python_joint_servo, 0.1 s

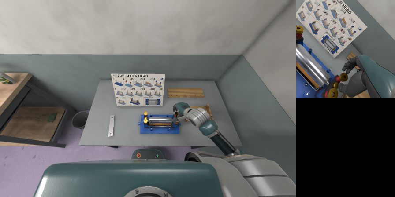R joints -19 45 -12 129 21 -60 25, 368 -199 164, 0 -1 -100, 97 22 0, 35, tips 15 21 124, 24 71 125, 6 72 126, -10 40 66, -21 39 59. Torso joints 891. Base. Head 0 60. Camera 117 -6 796, 51 0 -86, 0 -100 0
arm.servo_j([-0.329, 0.790, -0.214, 2.255, 0.365, -1.048, 0.436])
arm.gripper.move(0.035)
arm.move_thumb(0.015, 0.021, 0.124)
arm.move_index(0.024, 0.071, 0.125)
arm.move_middle(0.006, 0.072, 0.126)
arm.move_ring(-0.010, 0.040, 0.066)
arm.move_little(-0.021, 0.039, 0.059)
torso.move(0.891)
base.move(0.000, 0.000, 0.000)
head.move(-0.001, 1.040)

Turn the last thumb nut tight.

arm.servo_j([-0.204, 1.064, -0.357, 2.159, 0.826, -0.783, 0.009])
arm.move_thumb(0.015, 0.022, 0.124)
arm.move_index(0.024, 0.071, 0.126)
